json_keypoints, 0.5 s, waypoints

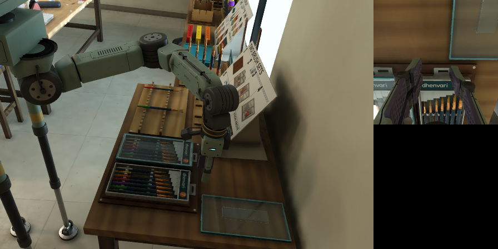R 740 -132 881, -1 0 -100, 0 -100 0, 44. Base. Camera 661 -756 1517, 1 79 -61, 99 6 10
{"arm": {"points": [741.9, -132.5, 1001.3, 740.3, -100.3, 881.3, 740.5, -164.3, 881.3]}, "base": [0.0, 0.0, 0.000]}

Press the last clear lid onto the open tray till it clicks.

{"arm": {"points": [855.5, -220.1, 988.3, 855.3, -188.3, 868.3, 855.5, -252.3, 868.4]}}
